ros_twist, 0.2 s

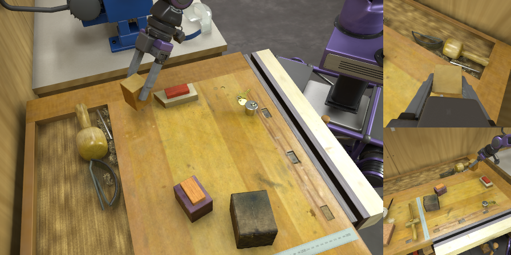R 452 625 113, 20 60 -77, 95 -30 1, 50. Camera 44 1041 649, 33 -54 -78, -88 -47 -5

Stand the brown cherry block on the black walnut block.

twist: {linear: {x: -0.213, y: 0.084, z: 0.040}, angular: {x: -0.01, y: 0.00, z: 0.52}}
gripper: {position: 0.037}
